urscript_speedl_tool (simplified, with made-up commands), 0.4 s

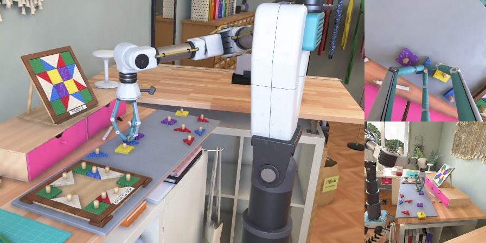R -166 539 1237, 0 100 0, -32 0 -95, 8, tips 0 -10 199, 9 5 199, -10 6 199. Base. Camera 572, 1 36 93, 100 -4 0

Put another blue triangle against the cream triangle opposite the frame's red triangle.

speedl(in_tool([-0.002, 0.000, -0.023, 0.00, 0.00, 0.00]), a=5)
rq_move(247)
set_thumb([0.000, 0.016, -0.005])
set_index([-0.021, -0.012, -0.009])
set_middle([0.018, -0.010, -0.009])
set_base([0.000, 0.000, 0.000])
